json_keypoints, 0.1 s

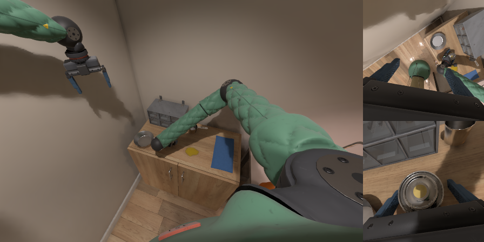R 719 -219 31, 50 -50 -71, -70 -71 0, 110. L 779 81 525, 0 0 -100, 0 -100 0, 110. Camera 140 -37 845, 63 -31 -71, -44 -90 0
{"right": {"points": [659.2, -159.0, 116.1, 765.2, -172.8, 31.3, 673.7, -265.0, 31.4]}, "left": {"points": [779.5, 81.0, 644.7, 779.5, 16.1, 524.6, 779.3, 146.1, 524.8]}}

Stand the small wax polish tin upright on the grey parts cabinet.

{"right": {"points": [660.0, -160.3, 113.7, 766.0, -173.9, 28.9, 674.6, -266.2, 28.9]}, "left": {"points": [779.1, 81.2, 644.9, 779.3, 16.3, 524.9, 779.1, 146.3, 524.9]}}
